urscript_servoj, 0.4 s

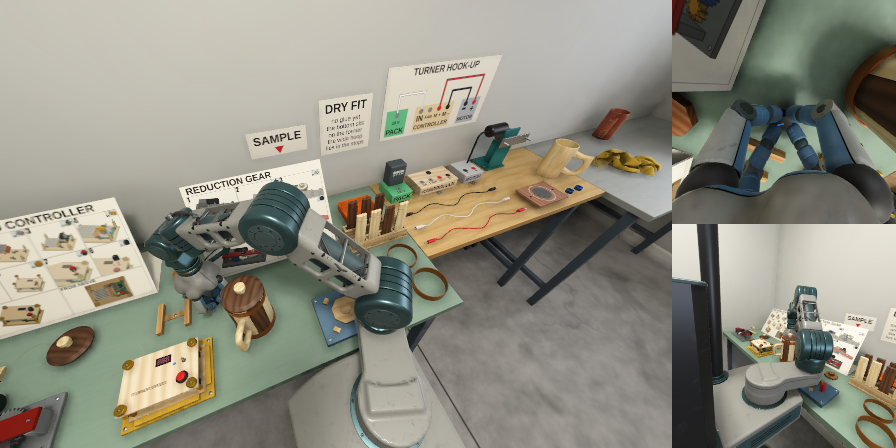R joints 18 -75 42 79 0 59 -109, 474 338 27, 0 0 -100, -97 24 0, 16, tips 0 -16 157, 17 0 157, 0 18 157, -18 0 157. Torso joints 574. Base. Camera 16 134 697, 65 -26 -71, -37 -93 0
servoj([0.3180, -1.3077, 0.7333, 1.3813, 0.0000, 1.0251, -1.9098])
rq_move(230)
set_thumb([0.000, -0.016, 0.157])
set_index([0.017, 0.000, 0.157])
set_middle([0.000, 0.018, 0.157])
set_ring([-0.018, 0.000, 0.157])
set_torso([0.574])
set_base([0.000, 0.000, 0.0000])

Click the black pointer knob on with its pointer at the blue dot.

servoj([0.2373, -1.2594, 0.6761, 1.3091, -0.0006, 1.1530, -1.8941])
rq_move(254)
set_thumb([0.000, -0.003, 0.151])
set_index([-0.004, 0.000, 0.145])
set_middle([0.000, -0.003, 0.145])
set_ring([0.001, 0.000, 0.147])
